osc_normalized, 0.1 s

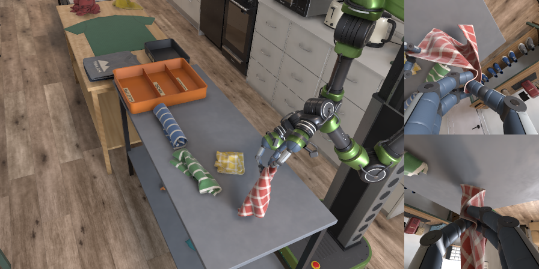R 527 -43 151, 51 41 -76, -78 59 -21, 0, tips 0 -3 145, 12 2 146, -12 4 147. L 581 57 297, 50 -8 -86, 66 68 32, 0, tips 0 1 140, 12 -6 145, -12 -4 144. Base. Camera 1160 633 1083, -35 -67 -65, -91 42 5

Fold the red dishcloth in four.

[0.007, -0.019, 0.028, -0.040, 0.014, 0.027, 0.99, 0.000, 0.000, 0.000, 0.000, 0.000, 0.000, 0.000, 0.000, 0.000, 0.001, 0.024, 0.000, -0.038, 0.012, 0.046, 1.00, 0.000, 0.000, 0.000, 0.000, 0.000, 0.000, 0.000, 0.000, 0.000, 0.000, 0.000, 0.000]
